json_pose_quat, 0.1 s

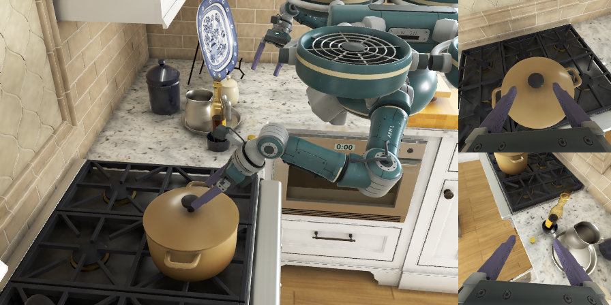R 326 -289 1184, 32 56 -77, 87 -50 0, 80. L 437 386 1165, 65 -14 -75, -21 -98 0, 77. Camera 293 1213 1834, 9 -83 -55, -99 -11 0
{"right": {"position": [0.326, -0.289, 1.184], "rotation": [0.171, -0.813, -0.472, -0.296], "gripper": 0.080}, "left": {"position": [0.437, 0.386, 1.165], "rotation": [0.037, 0.929, -0.098, 0.354], "gripper": 0.077}}

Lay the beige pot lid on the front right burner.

{"left": {"position": [0.457, 0.382, 1.145], "rotation": [0.038, 0.930, -0.098, 0.353], "gripper": 0.063}}
